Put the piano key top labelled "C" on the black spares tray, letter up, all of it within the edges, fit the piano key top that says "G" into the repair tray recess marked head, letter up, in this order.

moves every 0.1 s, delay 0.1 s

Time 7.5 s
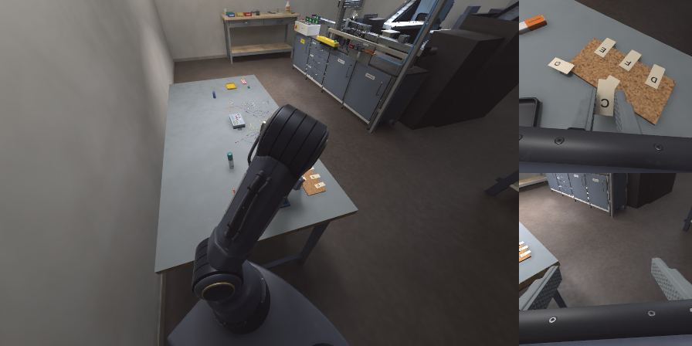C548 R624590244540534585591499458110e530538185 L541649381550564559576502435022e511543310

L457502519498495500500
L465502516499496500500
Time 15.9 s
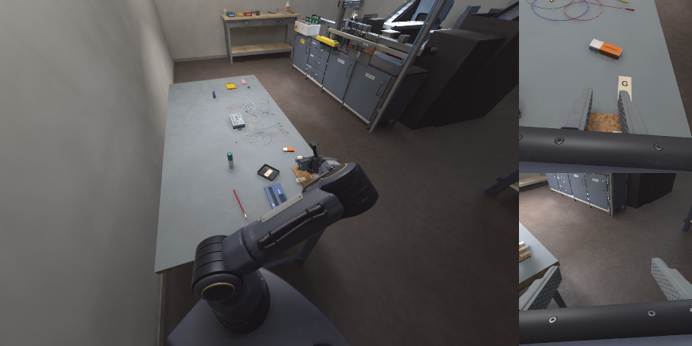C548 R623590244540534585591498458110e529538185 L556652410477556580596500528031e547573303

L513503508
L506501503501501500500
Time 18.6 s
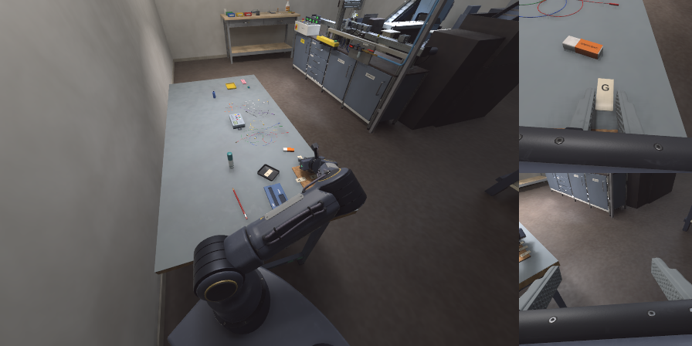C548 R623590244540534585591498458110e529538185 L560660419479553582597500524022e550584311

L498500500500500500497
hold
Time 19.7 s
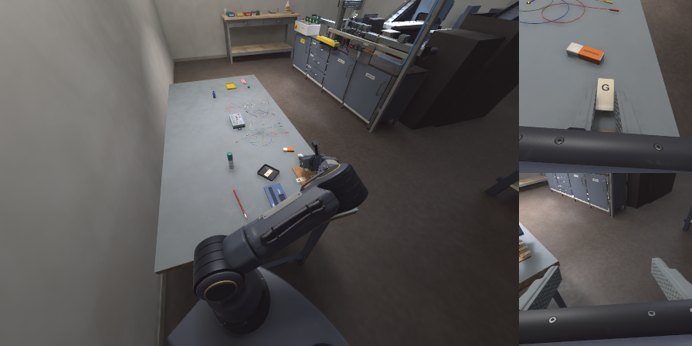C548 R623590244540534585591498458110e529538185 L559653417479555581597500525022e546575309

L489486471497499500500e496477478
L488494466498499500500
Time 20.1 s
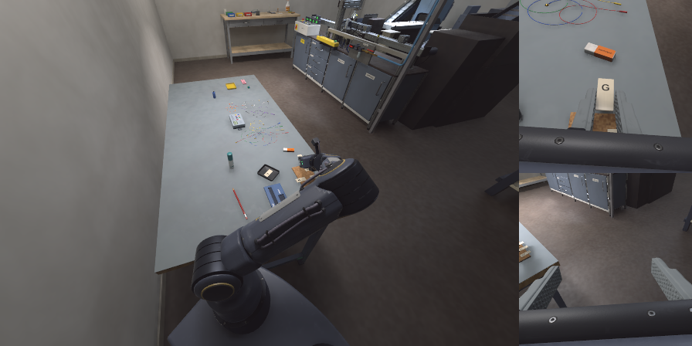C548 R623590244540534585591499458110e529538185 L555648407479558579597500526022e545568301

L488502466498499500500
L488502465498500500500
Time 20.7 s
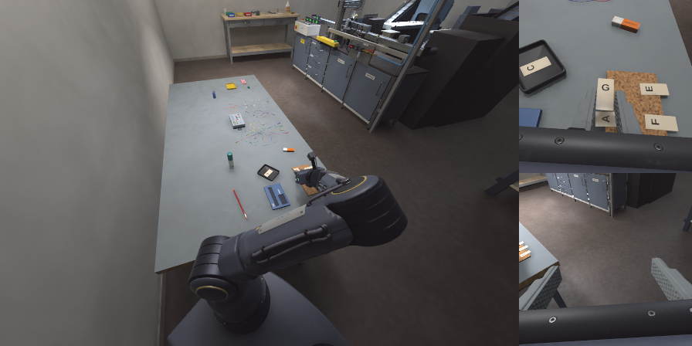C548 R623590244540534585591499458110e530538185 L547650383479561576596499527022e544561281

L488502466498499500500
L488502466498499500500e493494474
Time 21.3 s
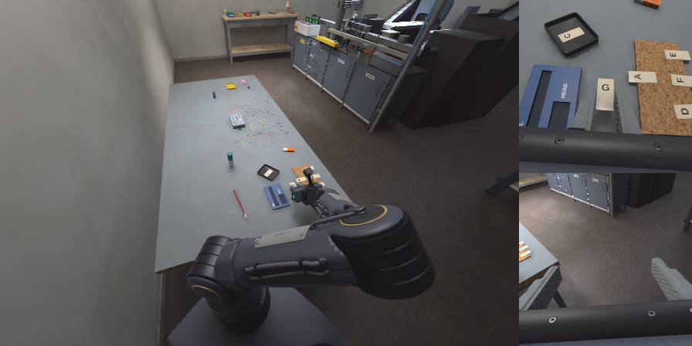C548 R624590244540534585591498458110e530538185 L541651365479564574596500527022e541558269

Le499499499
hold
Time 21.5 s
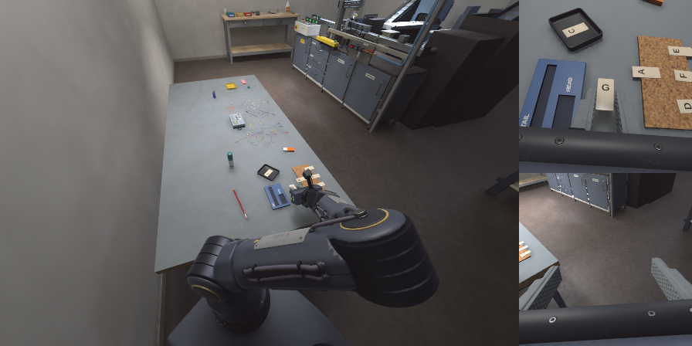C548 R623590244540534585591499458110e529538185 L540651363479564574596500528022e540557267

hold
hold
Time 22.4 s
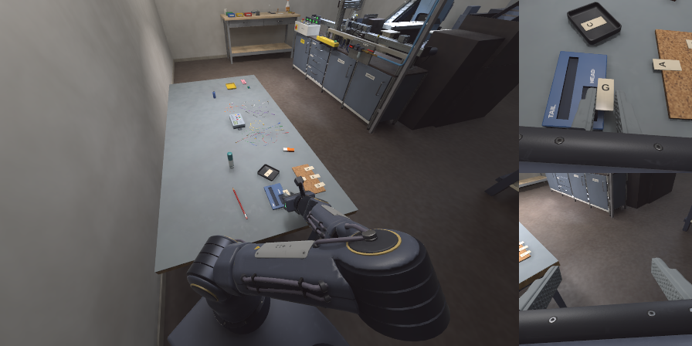C548 R624590244540534585591499458110e530538185 L531654357479564574596500528022e540560259

L491504495
L494505497
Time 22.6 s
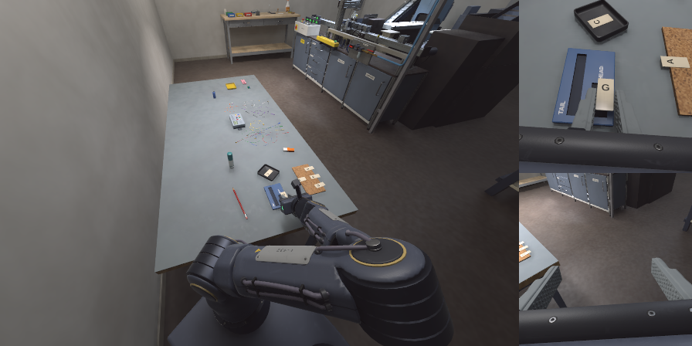C548 R624590244540534585591499458110e530538185 L530654355479564574596500528022e540560258

L496506498
L498506498e503503502
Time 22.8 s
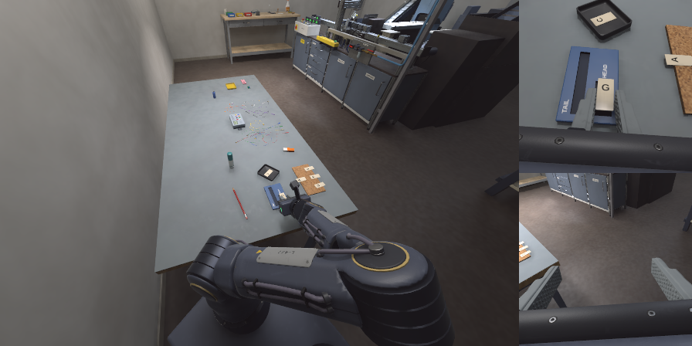C548 R623590244540534585591499458110e530538185 L529656355479564574596500528022e542562257

L499506499e503503503
L499506500e504505501
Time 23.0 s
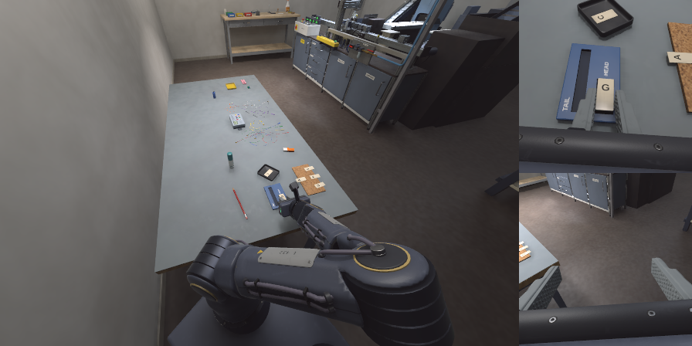C548 R623590244540534585591498458110e530538185 L529657355479564574596500528022e542562258

Le503505500
L499501500
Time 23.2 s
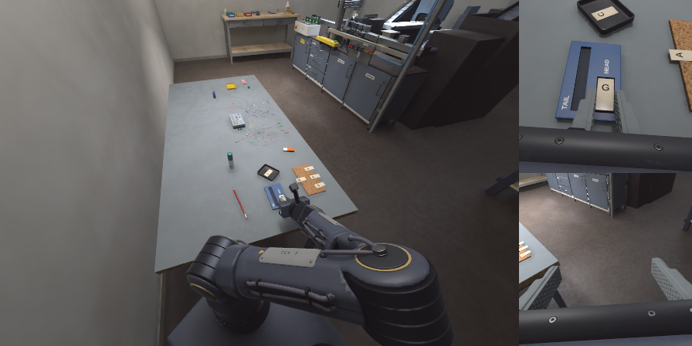C548 R623590244540534585591499458110e530538185 L529658355479564574596500528022e543563258

hold
hold
L499500500500500500510
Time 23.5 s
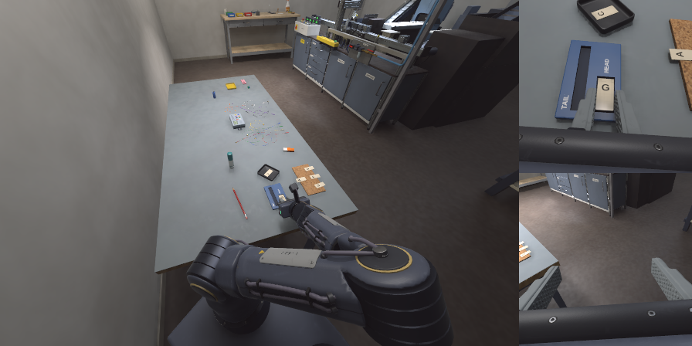C548 R623590244540534585591499458110e530538185 L529658355479564574596500528022e543564258

L499500500500500500508
hold
hold
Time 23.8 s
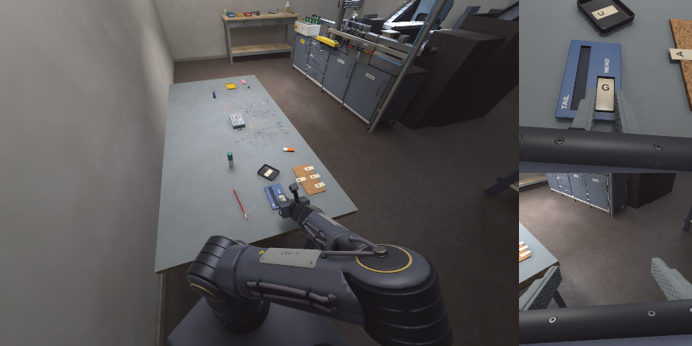C548 R623590244540534585591499458110e530538185 L529658355479564574596500528025e543564258

hold
hold
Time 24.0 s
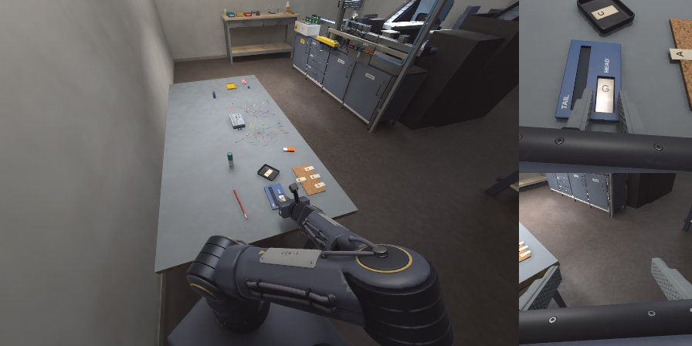C548 R623590244540534585591499458110e530538185 L529658355479564574596500528030e543564258

L499494499
L500484497
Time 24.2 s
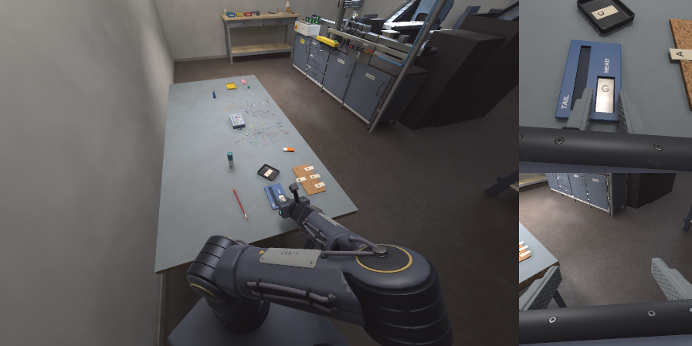C548 R623590244540534585591499458110e530538185 L529658354479564574596500528030e543564258

L502473490501500500539
L505463481503500501500
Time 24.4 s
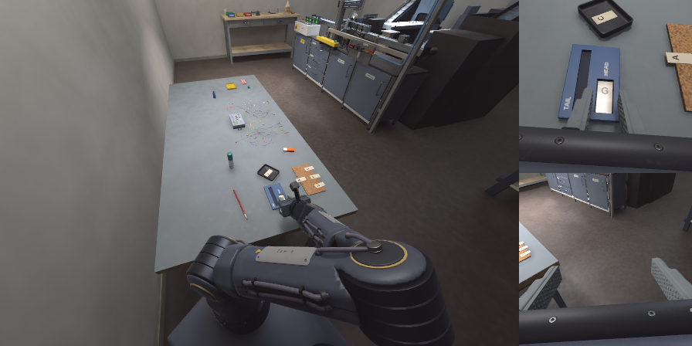C548 R623590244540534585591499458110e529538185 L529654354479564574596500528030e540560258

L506459476504500501540
L506464476503499501540e460476481
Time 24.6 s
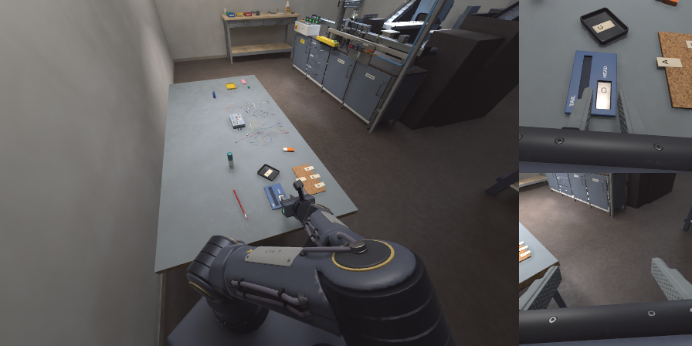C548 R624590244540534585591499458110e530538185 L531643348478562576596500528033e527549253

L505473481503499501540e470485485
L504480487502500501540e480491490
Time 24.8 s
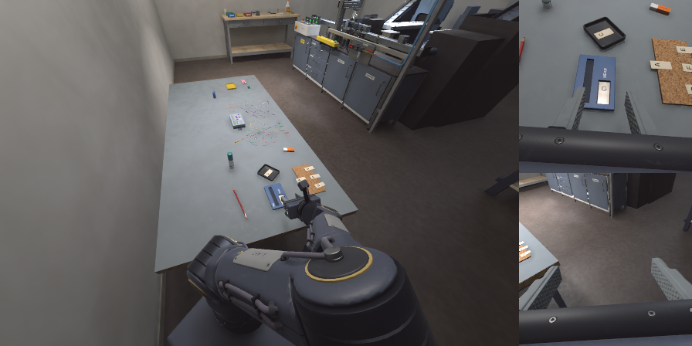C548 R624590244540534585591499458110e530538185 L532638344478561576596500528055e523547251

L501489493501500501540e489496495
L500496498501500501533e496499498
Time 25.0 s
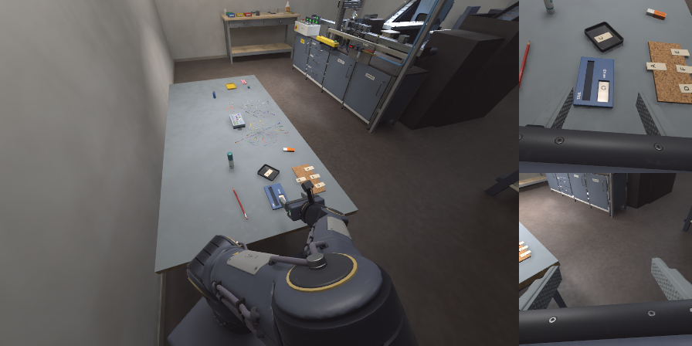C548 R624590244540534585591499458110e530538185 L533635341477559577596500528091e517545249

L500499500e500500499
hold
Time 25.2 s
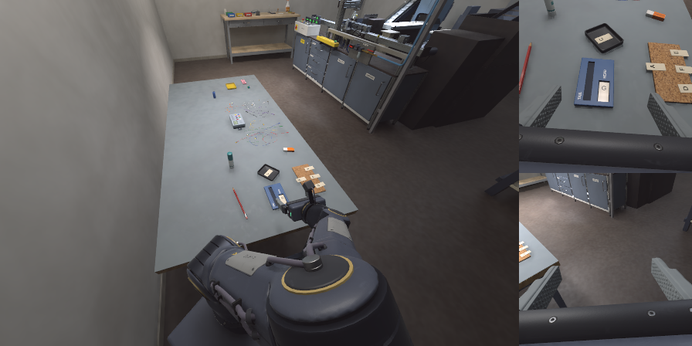C548 R624590244540534585591498458110e530538185 L533634341477559578596500528110e517545248

L499500500
hold
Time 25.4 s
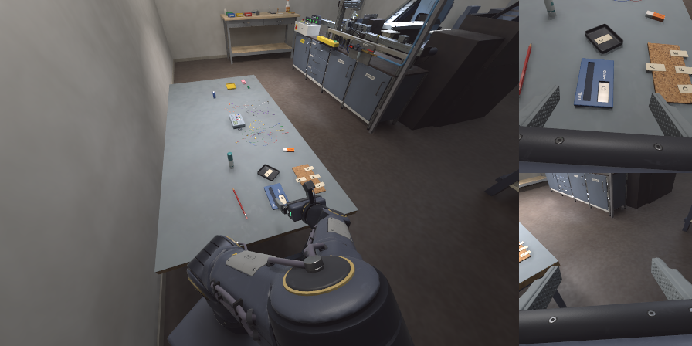C548 R624590244540534585591498458110e530538185 L533634341477559578596500528110e517545248

hold
hold
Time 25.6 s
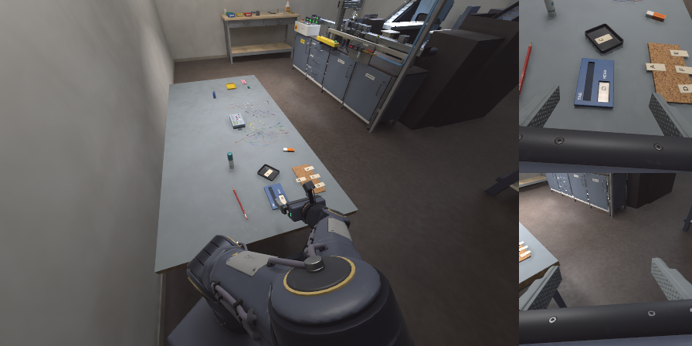C548 R624590244540534585591499458110e530538185 L533634341477559578596500528110e517545248

hold
hold
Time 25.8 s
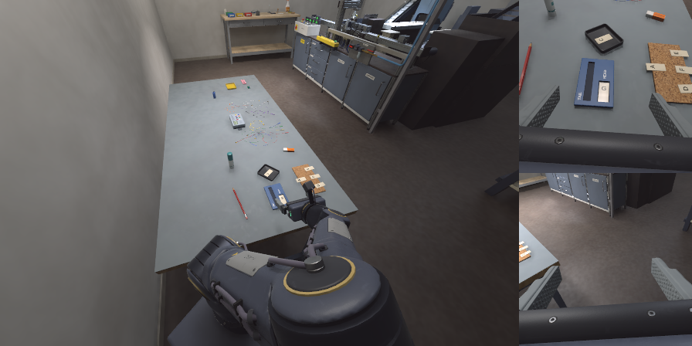C548 R624590244540534585591499458110e530538185 L533634341477559578596500528110e517545248

hold
hold
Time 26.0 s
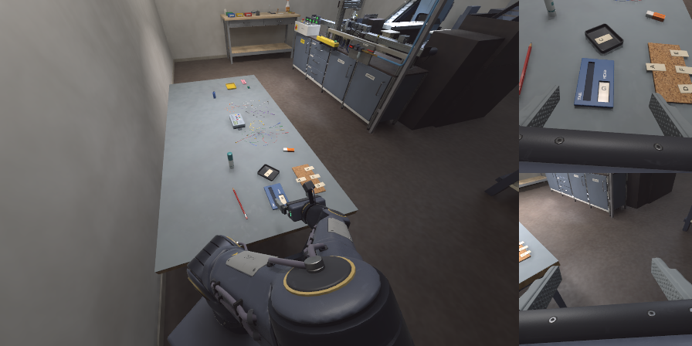C548 R624590244540534585591499458110e530538185 L533634341477559578596500528110e517545248

hold
hold
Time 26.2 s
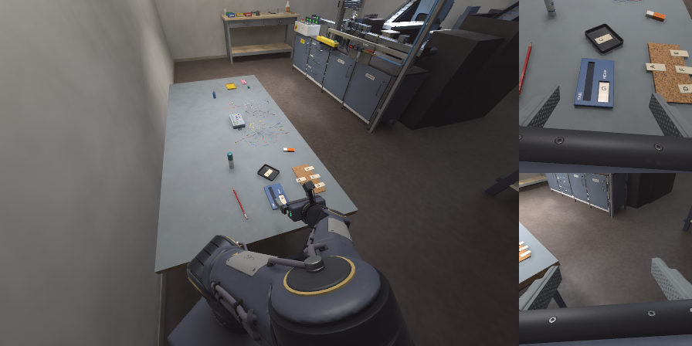C548 R624590244540534585591499458110e530538185 L533634341477559578596500528110e517545248

done
